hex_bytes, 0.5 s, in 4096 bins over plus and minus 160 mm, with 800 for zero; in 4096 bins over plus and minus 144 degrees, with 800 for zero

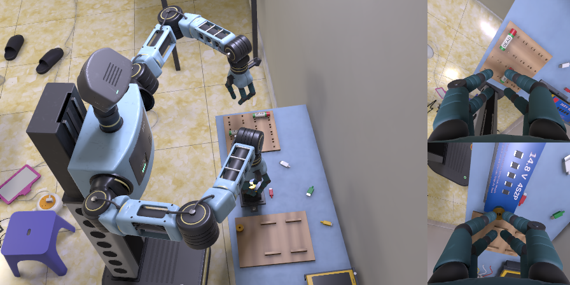R 9 1300 797, 3 100 -8, 92 1 38, 8, tips 19 -11 131, 19 13 132, -19 10 131, -19 -10 131. L -18 1260 1146, 0 100 -1, 62 -1 -79, 17, tips 19 17 131, 19 -17 131, -19 -17 130, -19 17 131. Base. Camera 1411, -7 80 60, 100 9 0

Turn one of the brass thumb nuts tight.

83477580D82C805A1CFFF8008707CD8007577B08007577B480089E7B8800800800800800800D84800800800800800800800800800800800800800800800
